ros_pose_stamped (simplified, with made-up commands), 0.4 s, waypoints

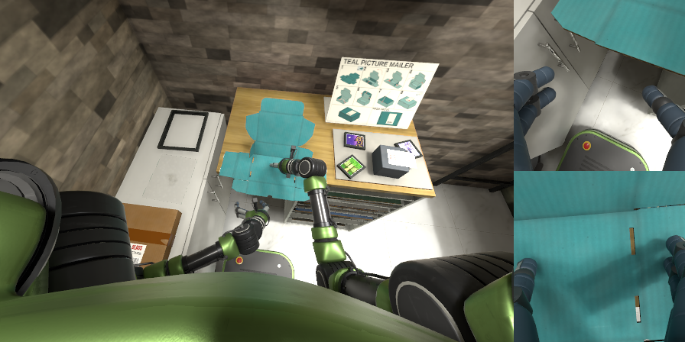R 539 -79 19, 47 -4 -88, -2 -100 4, 126, tips 0 -75 145, 12 74 147, -12 75 146. L 347 70 -8, 62 36 -70, 35 -92 -17, 90, tips 0 54 145, 12 -53 147, -12 -53 146. Base. Camera 91 8 815, 46 6 -89, 13 -99 0
right_pose: {position: {x: 0.5392, y: -0.0786, z: 0.0191}, orientation: {x: 0.969, y: -0.007, z: 0.245, w: 0.021}}
right_gripper: {position: 0.1261}
right_thumb: {thumb_x: 0.0000, thumb_y: -0.0750, thumb_z: 0.1454}
right_index: {index_x: 0.0115, index_y: 0.0737, index_z: 0.1467}
right_middle: {middle_x: -0.0115, middle_y: 0.0747, middle_z: 0.1464}
left_pose: {position: {x: 0.3468, y: 0.0705, z: -0.0081}, orientation: {x: -0.911, y: -0.132, z: -0.362, w: 0.146}}
left_gripper: {position: 0.0896}
left_thumb: {thumb_x: 0.0000, thumb_y: 0.0539, thumb_z: 0.1453}
left_index: {index_x: 0.0115, index_y: -0.0528, index_z: 0.1467}
left_middle: {middle_x: -0.0115, middle_y: -0.0530, middle_z: 0.1464}
base: {forward: 0.0000, left: 0.0000, turn_left: 0.000}

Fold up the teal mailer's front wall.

right_pose: {position: {x: 0.5376, y: -0.0796, z: 0.0083}, orientation: {x: 0.970, y: -0.005, z: 0.239, w: 0.032}}
right_thumb: {thumb_x: 0.0000, thumb_y: -0.0746, thumb_z: 0.1462}
right_middle: {middle_x: -0.0115, middle_y: 0.0727, middle_z: 0.1475}
left_pose: {position: {x: 0.3498, y: 0.0709, z: -0.0092}, orientation: {x: -0.912, y: -0.132, z: -0.361, w: 0.146}}
left_gripper: {position: 0.0898}
left_index: {index_x: 0.0115, index_y: -0.0529, index_z: 0.1465}
left_middle: {middle_x: -0.0115, middle_y: -0.0525, middle_z: 0.1462}
